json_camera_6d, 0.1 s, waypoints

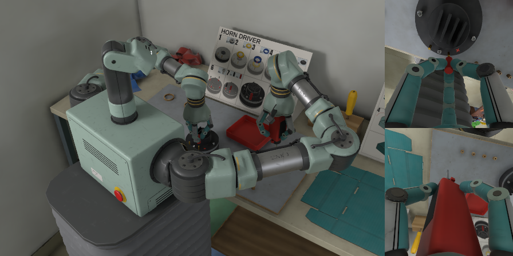R 261 12 1414, 4 77 64, -57 -51 65, 41, tips 0 -28 144, 26 13 145, -25 13 145. L 21 30 1615, 6 76 64, 95 -23 19, 7, tips 0 12 145, 10 -6 146, -10 -6 146. Base. Camera 1986, -5 -76 -64
{"right": {"position": [0.261, 0.012, 1.414], "rotation": [-0.822, 0.391, -0.415, -0.568, -0.510, 0.645], "gripper": 0.041, "thumb": [0.000, -0.028, 0.144], "index": [0.026, 0.013, 0.145], "middle": [-0.025, 0.013, 0.145]}, "left": {"position": [0.021, 0.030, 1.615], "rotation": [-0.296, -0.604, 0.740, 0.954, -0.232, 0.192], "gripper": 0.007, "thumb": [0.000, 0.012, 0.145], "index": [0.010, -0.006, 0.146], "middle": [-0.010, -0.006, 0.146]}, "base": [0.000, 0.000, 0.000]}

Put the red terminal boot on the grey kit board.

{"right": {"position": [0.261, 0.011, 1.413], "rotation": [-0.822, 0.391, -0.414, -0.569, -0.510, 0.645], "gripper": 0.026, "thumb": [0.000, -0.004, 0.133], "index": [-0.008, -0.005, 0.124], "middle": [0.008, -0.004, 0.124]}, "left": {"position": [-0.049, 0.020, 1.632], "rotation": [-0.296, -0.608, 0.737, 0.954, -0.225, 0.198], "gripper": 0.012, "thumb": [0.000, -0.007, 0.134], "index": [-0.016, 0.009, 0.127], "middle": [0.015, 0.009, 0.127]}, "base": [0.000, 0.000, -0.001]}
